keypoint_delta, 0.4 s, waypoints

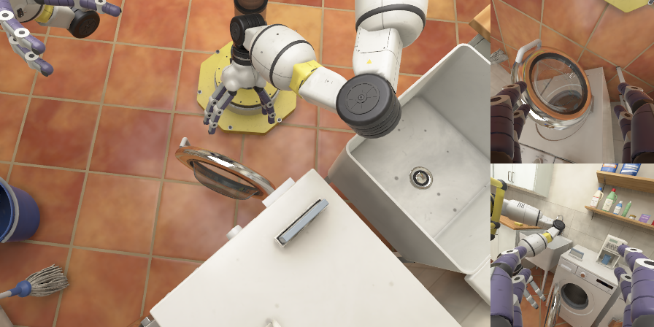R -358 647 476, 89 7 -45, -41 -32 -86, 202, tips 29 -117 235, 29 116 235, -29 116 235, -29 -116 235. L -8 1184 475, -7 85 -52, 93 25 27, 202, tips 29 117 235, 29 -117 235, -29 -116 234, -29 117 235. Camera 1817, 1 97 25, 100 -1 0

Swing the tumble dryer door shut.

R500500500500500500499500500 L463572514494503496493498506t500500500i500500500r500500500
